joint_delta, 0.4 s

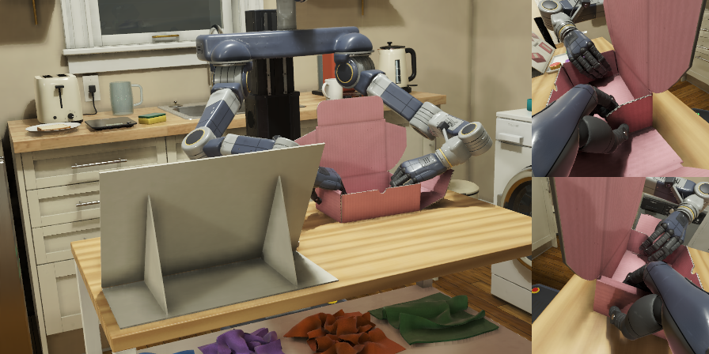R joints 35 61 -70 59 109 -95 -60, 460 -116 32, -44 18 -88, 4 98 18, 9, tips 18 38 120, 21 62 124, 4 63 124, -12 66 121, -28 65 109. L joints 22 63 -59 40 104 -104 -69, 487 110 29, -49 -16 -86, 6 97 -22, 0, tips 18 -48 121, 22 -61 123, 5 -60 121, -12 -93 121, -28 -99 105. Torso joints 484. Base. Camera 1920 -872 494, -90 37 -23, 39 92 -5

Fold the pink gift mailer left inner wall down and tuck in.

R475488495441506481485491t500523489i499484494m500494498r500496500l501497500 L488501497473500493497500t499491496i500508497m500506497r500500500l500499499 T498 B500500500
